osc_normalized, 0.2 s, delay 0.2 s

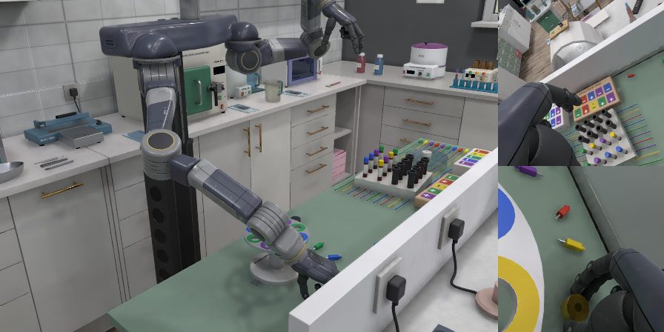R 643 -335 16, 0 0 -100, 84 54 0, 28, tips 15 24 124, 24 66 125, 6 66 125, -10 40 66, -21 39 60. L 417 264 484, 0 0 -100, -100 0 0, 96, tips 15 12 123, 23 -106 124, 6 -106 125, -10 -40 67, -21 -39 60. Base. Camera 978 -1100 677, -52 77 -38, 83 55 -2

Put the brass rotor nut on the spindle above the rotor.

[0.001, 0.001, 0.041, 0.000, 0.000, 0.000, 0.79, 0.003, 0.039, -0.013, -0.003, -0.014, -0.003, 0.000, -0.018, -0.006, 0.000, 0.000, -0.009, 0.000, 0.000, -0.006, 0.000, 0.000, 0.000, 0.000, 0.000, 0.000, -1.00, 0.000, 0.000, 0.000, 0.000, 0.000, 0.000, 0.000, 0.000, 0.000, 0.000, 0.000, 0.000, 0.000, 0.000, 0.000, 0.000, 0.000, 0.000]
